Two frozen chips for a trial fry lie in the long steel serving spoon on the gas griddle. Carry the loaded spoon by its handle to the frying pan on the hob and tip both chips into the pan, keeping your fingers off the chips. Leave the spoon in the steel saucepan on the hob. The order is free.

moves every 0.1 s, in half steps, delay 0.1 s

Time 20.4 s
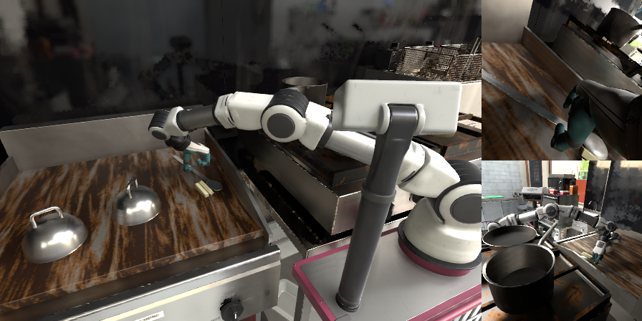C527 R460619462498600503577500564021t517522606i517572607m506544575r490540566e528548404

R503506497
R501508497
R502506499
R502508499
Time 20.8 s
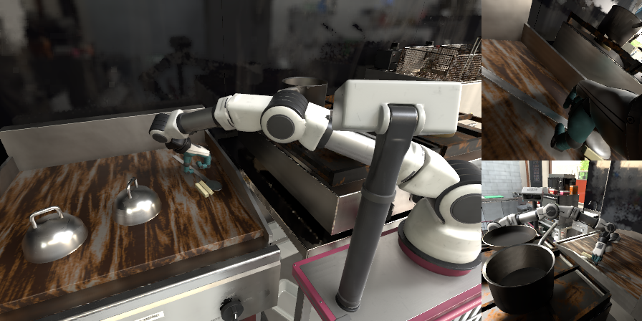C527 R460621462498600503577500564021t517522606i517572607m506544575r490540566e528549403

R502508499
R501508497
R503508497
R504508498
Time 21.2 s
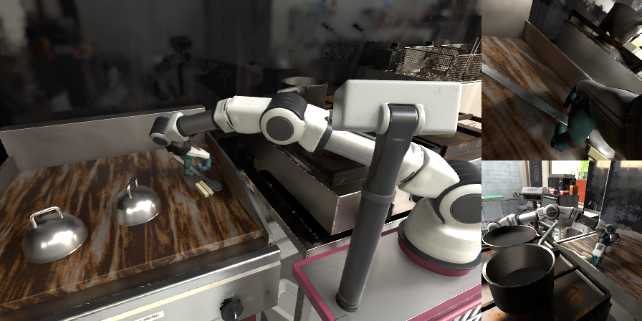C527 R460623462498600503577500564021t517522606i517572607m506544575r490540566e527549403

R502508499
R502508499
R502508499
R502496499t500500501
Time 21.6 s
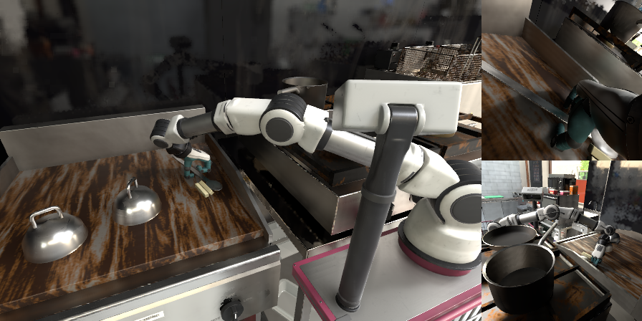C527 R461625462498600503577500564021t517521606i517572607m506544575r490540566e527550403

hold
Ri500500501
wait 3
Rt500505500i500495501
hold
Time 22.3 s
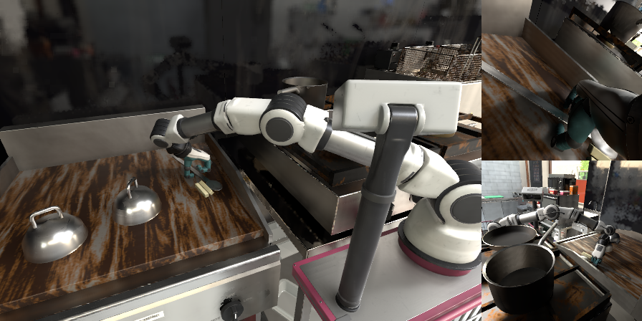C527 R461624462498600503577500564021t517521607i517572607m506544575r490540566e527550403

Ri500495500
R501496497i501495500
Rt501502500i501495500
Rt500497500i501495500
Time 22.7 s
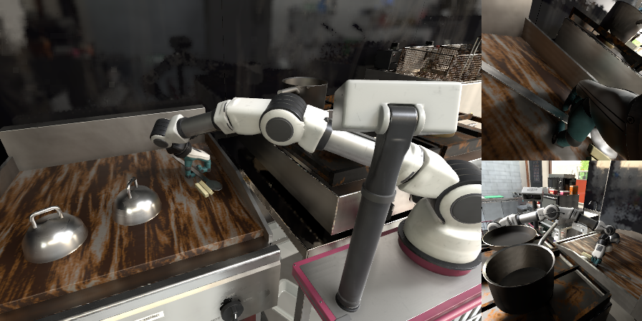C527 R460624462498600503577500564012t517527607i518565608m506544575r490540566e527550403

Ri501495500
Ri500495500
Ri500495500
Ri500495500
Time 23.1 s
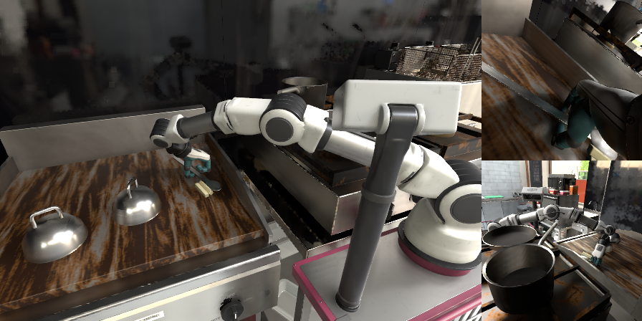C527 R460624462498600503577500564013t517524607i518560608m506544575r490540566e527550403

Ri501495500
Ri501495500
Ri501495500
Rt500504499i500497498m500500499r500500499
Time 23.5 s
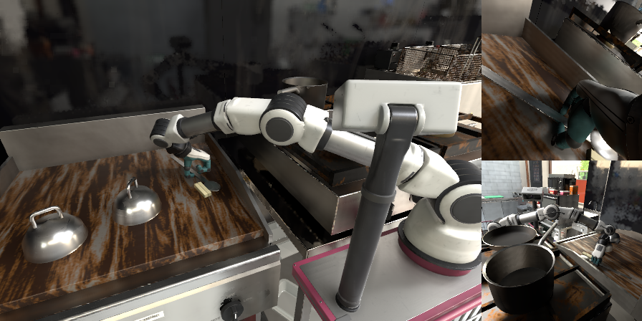C527 R460624462498600503577500564011t517523607i519555608m506544575r490540566e527550403

Rt501511497i501493495m500500497r500500497
Rt501516494i502488491
R504498498t501515494i503486490m500500497r500500497
Rt501512493i503483488m500500497r500500497
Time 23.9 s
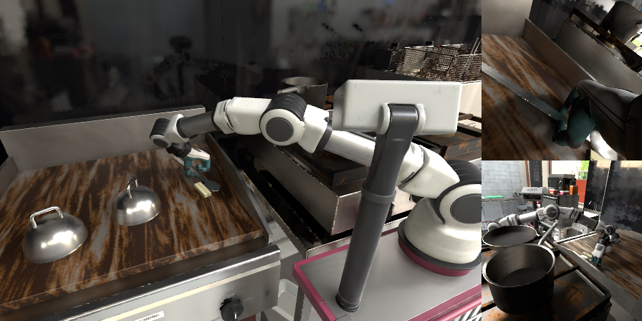C527 R460624462498600503576500564006t518529608i519557609m506544572r490540563e527550403

Ri503484488m500500497
Rm500500497r500500497
Rm500500497r500501497
hold
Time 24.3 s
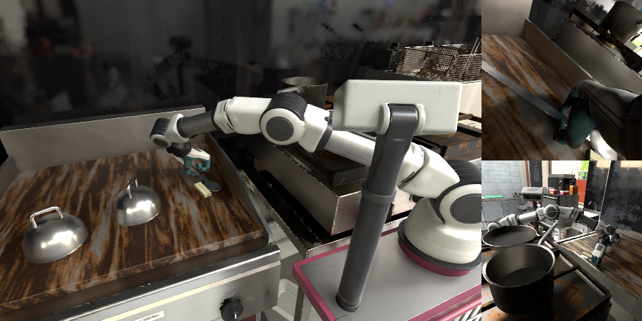C527 R460624462498600503576500564006t517530608i518558610m506544568r490540560e527550403

Rm500500497r500501497
hold
R504500500m500500497r500501498
R508494503500500500500
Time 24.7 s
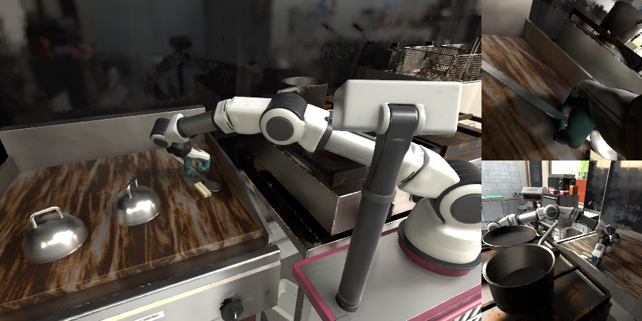C527 R460624462498600503576500565006t517530608i518558610m506544565r490541557e527550403

R510488504
R509478505m500501499r500501499
R506464504
R499456498502496504500
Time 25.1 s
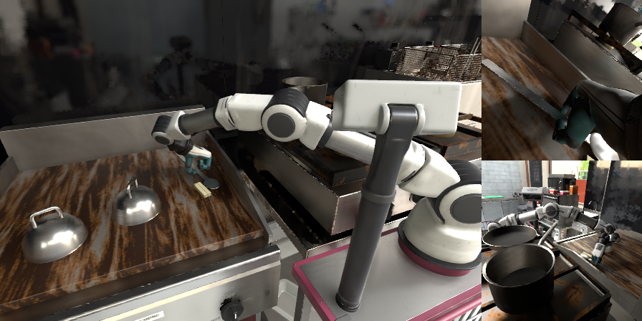C527 R462621463498600502576500565006t518530608i518557609m506544563r490543556e528547403

R488452488503492507500
R475456476506486510500
R465468467507480512500
R458472461510474518500
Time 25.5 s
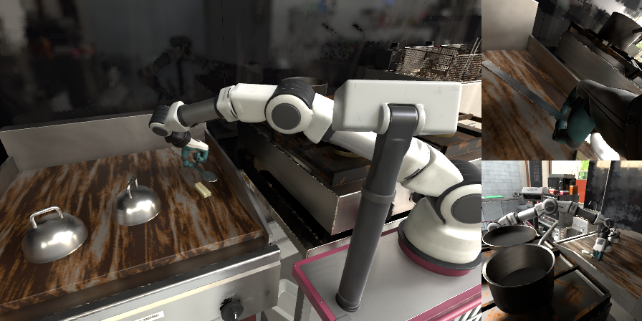C527 R458613460492600505571502570006t518530608i518557609m506545563r490543555e530541401

R454476458510472520500
R452476457510472520500t499510492i504482488
R452480457510472520500
R452478457511472521500
